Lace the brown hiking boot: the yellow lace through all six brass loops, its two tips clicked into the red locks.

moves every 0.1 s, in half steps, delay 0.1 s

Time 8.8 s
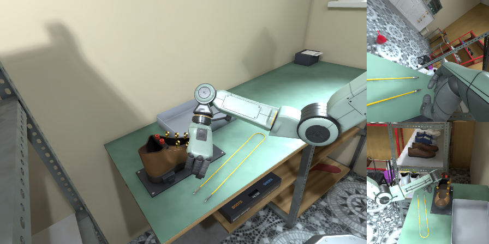C533 R492640384468595494501494400009t522536628i523576630m508552590r487549580e581597380

R475524462506468500500
R479522467506472500500
R484518474504476500500
R489512481503484501500
R494508489503490501500
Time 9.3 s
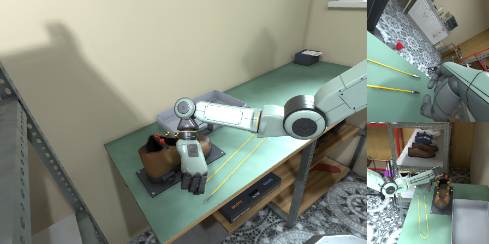C533 R486647374471595489531499405009t522536628i523576630m508552590r487549580e569588377

hold
hold
hold
hold
hold
R503502503
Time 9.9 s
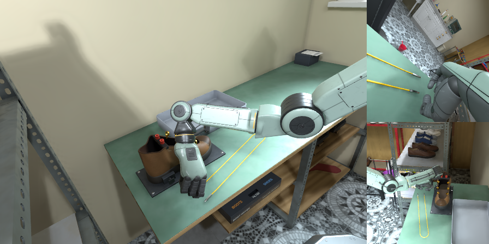C533 R485648372471595489535500406009t522536628i523576630m508552590r487549580e568587377

R510504509
R520508518
R524512525
R523514523
R520514518
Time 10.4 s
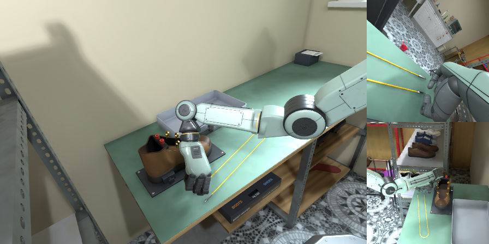C533 R490650377471595489535500406009t522536628i523576630m508552590r487549580e570589378

R510514511
R504514505
R503514501
R500510500
R500506500
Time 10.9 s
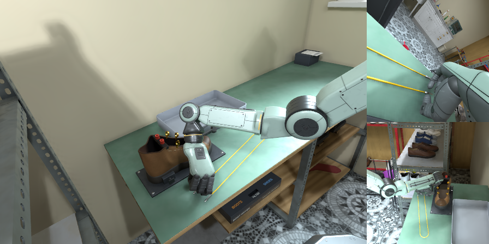C533 R492654379471595489535500406009t522536628i523576630m508552590r487549580e572590379

hold
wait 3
R500502500
R500504500
R500504500
R500504500
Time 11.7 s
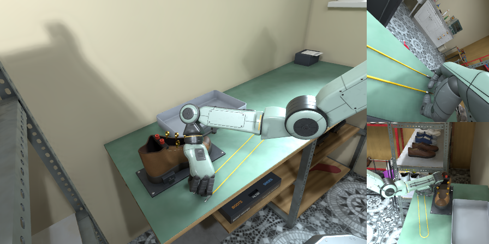C533 R492655379471595489535500406009t522536628i523576630m508552590r487549580e572590379

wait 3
Ri500501501
hold
hold
R500502500t500503500i500497500
R500500500t500505500i500496500
R500502500i500496500
Ri501496500
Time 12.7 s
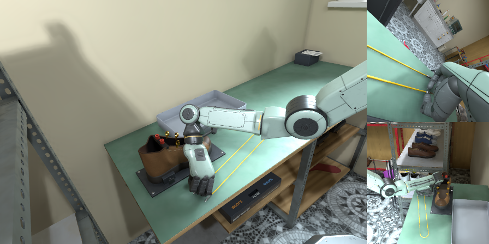C533 R492655379471595489535500406004t522540628i524573630m508552590r487549580e572590379

R500502500i500496501
Rt500502500i500496501
Rt500503500i500496501
Rt500504500i501495500
Rt500504500i501495500
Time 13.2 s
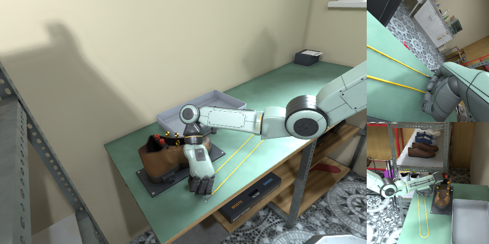C533 R492655379471595489535500406000t522543629i525568630m508552589r487549580e572590379

Rt500500499i500499499
Rt500502498i500498498m500500497r500500497
Rm500500496r500500496
Rt500503499
R500496500i500497500m500500496r500500497
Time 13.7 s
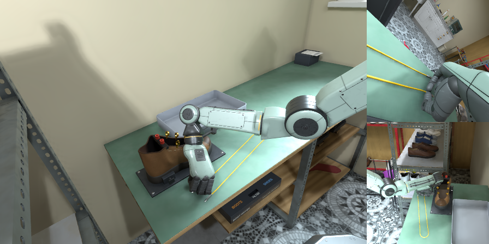C533 R492655379471595489535500406000t522544628i525566629m508552586r487549577e572590379

R500490500m500500496r500500497
R500484500i500498500m500500496r500500497
R500480500t500502499i500499499m500500497r500501497
R500472500m500500499
R500466500r500501500
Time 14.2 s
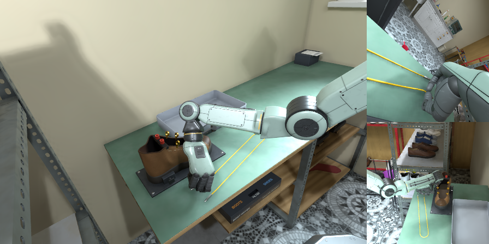C533 R492651379471595489535500406000t522544628i525566630m508553581r487549572e572591379

R500472500m500500501
R500480500499500498500
R500490500
hold
R500500500
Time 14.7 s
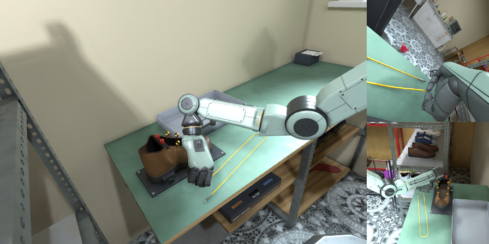C533 R492645379471595489535500406000t522544628i525566630m508553582r487550572e572590379

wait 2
R500498500500504500500
R497496499500508500500
R496494500498514501500
R496492500498520501500
R494490500498528501500
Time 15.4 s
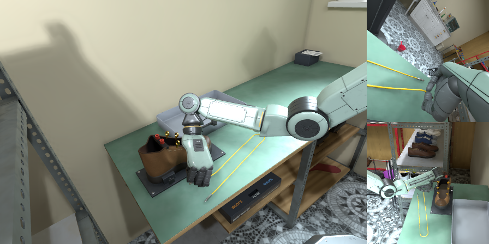C533 R491644379471595491529499404000t522544628i525566630m508553582r487550573e573592379

R491486499496532501500
R490486497496534500500
R490486497496536500500
R491486499496534501500
R491486499496534501500
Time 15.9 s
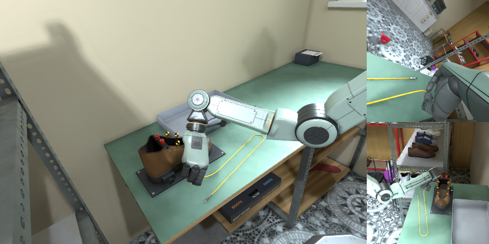C533 R489641379469595497498496400000t522544628i525566630m508553582r487550573e580597377

R491486499496536501500
R491488499496536501500
R489486500498534501500
R490486497497534499500
R490486497496534501500
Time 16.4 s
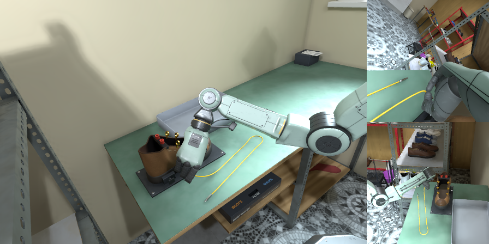C533 R486637379469595505465493407000t522544628i525566630m508553582r487550573e587603373

R491488499496534501500t501502500i500498499
R489486500496534501500
R489486500498536501500
R489486500498536501500
R491486499496534501500
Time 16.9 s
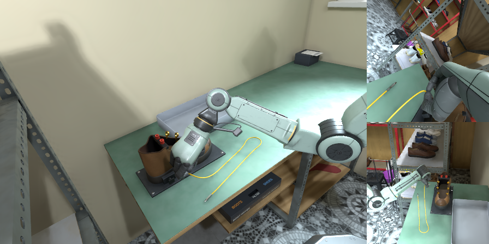C533 R483633379472595512436490424000t523544629i525566630m508553582r487550573e592606369

R491484499496534501500
R489486498497534499500
R489488498497536499500
R489486498498536501500
R489486500498534501500
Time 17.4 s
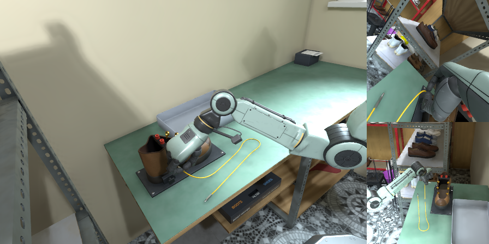C533 R481629379478596517414489451000t523544629i525566630m508553582r487550573e594608365

R489484500498534501500
R489484500498534501500t501503499i501497499
R489486500496534501500m500500499r500500499
R489486500496536501500t501504498m500501498
R489486500498536501500i500497499r500501498
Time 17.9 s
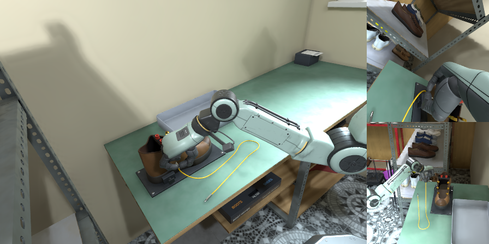C533 R478625379484596521402487482000t523544629i525566630m508553582r487550572e593608361

R489486500497534499500t500504498m500500498
R489486500497534499500
R487484499498536501500r500500499
R489486500498536501500i501496498m500500499
R489486500497534499500
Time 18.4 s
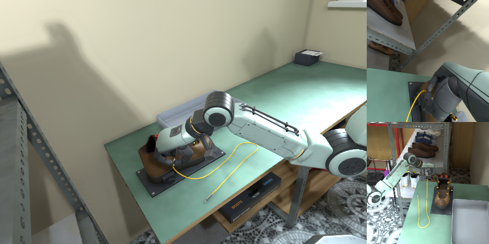C533 R475621379491597522402487517000t523545629i525566631m508553579r487551570e588606357

R489484500497534499500
R490486502497534499500
R487486500498534501500
R484484504498536501500
R482482509496536500500
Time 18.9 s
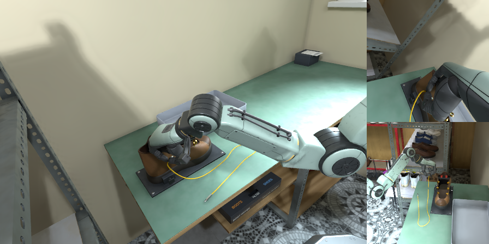C533 R472618379498598521413488549000t523544629i525565631m508553578r487551570e579601354

R472480521496534500500
R461476533497534499500
R453472545497534499500
R446472556498534501500
R445478565498526501500
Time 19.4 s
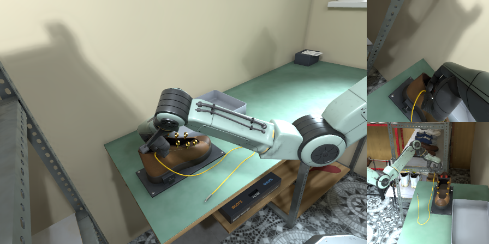C533 R463612386506599516435491576000t523545629i525565631m508553578r487551570e564587354

R450486572498518501500
R457496569500512500500
R466500559501506502500
R477502542
R486502526
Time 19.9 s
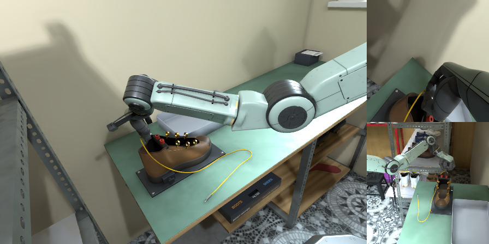C533 R451609404509599514449493586000t523545629i525565631m508553578r487551570e549567362

R493502511i500497499
Rt500503498i500498499m500500501r500500501
Rm500500502r500499502
Rm500500503
Rr500499502
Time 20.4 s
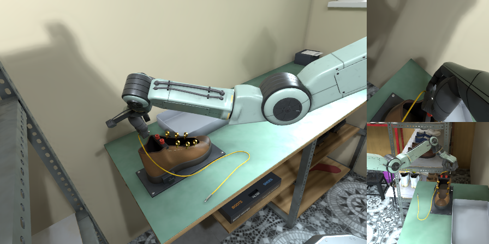C533 R449609408508599514449492586000t523545629i525566631m508553579r487550571e548565364

hold
hold
R504502505499502503500
R508504510498504505500
R516508515493504509500
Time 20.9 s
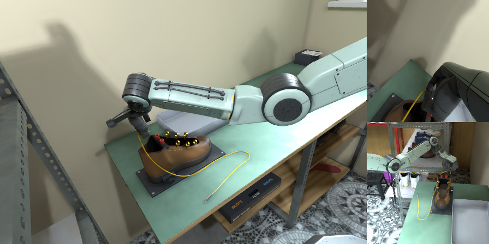C533 R449609408507599514450492586000t523545629i525566631m508553581r487549573e549566364

R523512521488506515500
R529516526485506516500
R533514526482502515500
R535510519476498511500
R534508511474494505500
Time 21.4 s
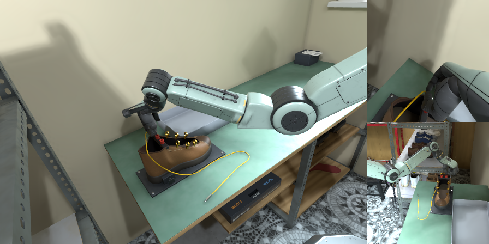C533 R455612413495600502454496589000t523545629i525566631m508553581r487549573e557578369

R528506507478492504500
R520504503482494502500
R513506500490496502500
R508508497
R506508498497500499500
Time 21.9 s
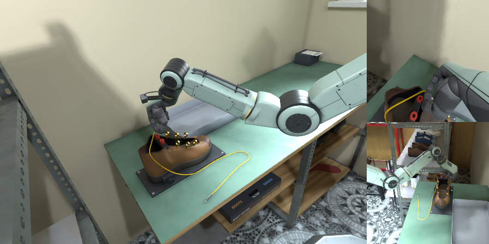C533 R462614414491598484449509586000t522545629i525566631m508553581r487549573e564583375

hold
hold
hold
hold
R503500501503498501500
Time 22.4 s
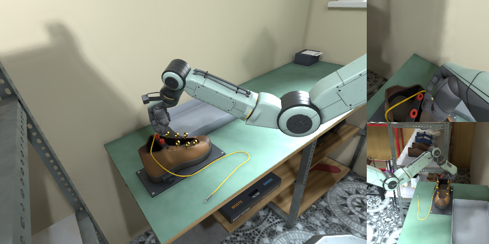C533 R462615414491598483449511585000t522545629i525566631m508553581r487549573e564584375

R505502502503496503500
R508504504503496501500
R508506505
R508506505502498499500
R508506505503498497500
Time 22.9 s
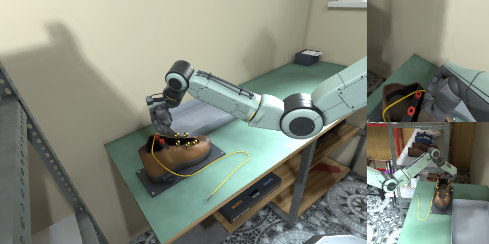C533 R464616415491598484447508584000t522545629i525566631m508553581r487549573e566586375

R508506505
R506504504501500497500
hold
Rt500501500i500499499m500500501
hold
Ri500498499
Rt500501500m500500499r500501499
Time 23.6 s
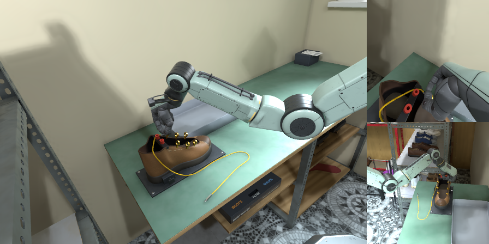C533 R465617416493599486446508584000t523547628i525563630m508553582r487550572e567587375

Rt500502499i500498499m500500498r500501498
Rt500501500i500499500m500500498
Rm500500499r499500500
Rm500500501r500500501
R500502500t500498500i500502500m500500503r500499503
Rt500493500i499508500m500498505r500499506
Rt500490501i499511500m500498505r500499506
R502498499i499510501m500499505r500499506
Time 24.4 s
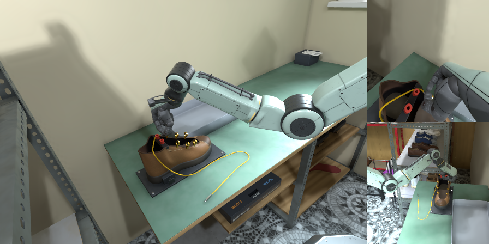C533 R465617416493599486446508584000t523543628i525568630m508552584r486549576e567587375

Rm499501505r500499503
hold
Rm500501502
hold
R500500500503502501500
R499502498506504504500
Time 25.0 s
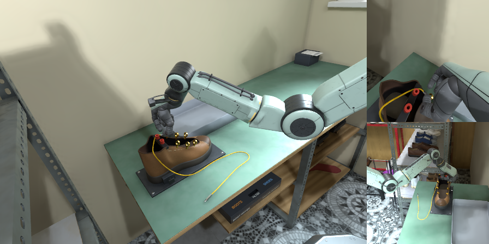C533 R466617416493599486446508584008t523537629i524576631m508552590r486548580e567587375

R499504498511508507500
R499504496517512511500
R499508496522514513500
R499510496524516514500
R497510497525518516500
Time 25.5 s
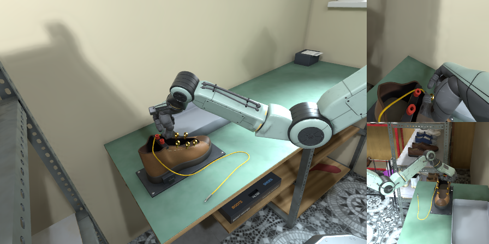C533 R465618416485599499454493589008t523537629i524576631m508552590r486548580e571592370

R496510495525518516500
R498510494523516515500
R499508496519512512500
R499504496514508508500
R499504498508506504500
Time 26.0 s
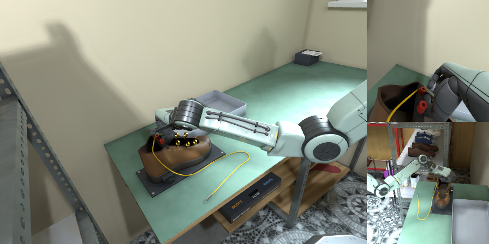C533 R464621416473593524471468590008t522537629i524576631m508552590r486548580e575597362

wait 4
Rt501500499
hold
hold
R498498501501502502500t501503501i500496500
R497498499501504502500t500504501i500494500
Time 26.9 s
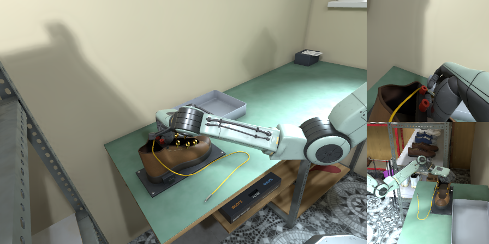C533 R464621416472592527473465590008t522537628i524576631m508552590r486548580e576597361

hold
Ri501494500
Rt502502500i501494500
Rt502503500i501494500
Rt501504500i500495500
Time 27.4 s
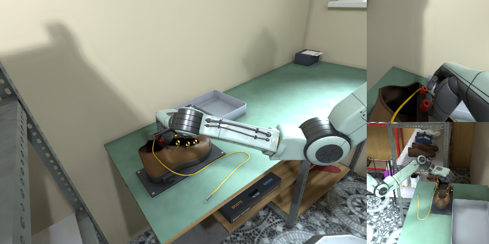C533 R464621416471592528475465590000t521541629i525568631m508552590r486548580e575597361

Rt501500499i500499499
Rt501502498i500497497m500500499r500500499
Rt502505497i502494496m500500496r500500496
R500500500497500499500t502507497i502492496
R500500500493498498500m500500496r500500496
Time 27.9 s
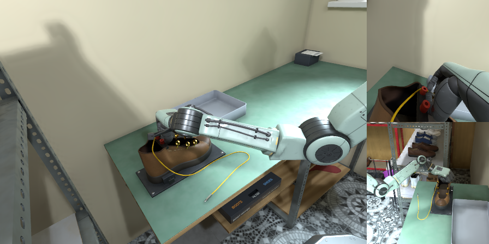C533 R463621416471592528475464590000t521543628i525565631m508552588r486548578e575597361

R499498498489496498500i501492496m500500496r500500497
R499498498485492495500m500500496r500500497
R500498500480490492500m500500496r500501497
R503498501475488490500m500500496r500501497
R502498499475486490500
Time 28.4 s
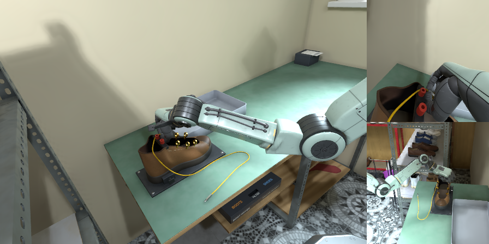C533 R464621416474595515469477592000t522544628i526565631m508552582r486549573e574596364

R504498499473486491500m500500496r500501497
R504498499473486491500
R504498499475486490500
R503500497478488491500i501490494m500502499r500502498
R503500497483492494500
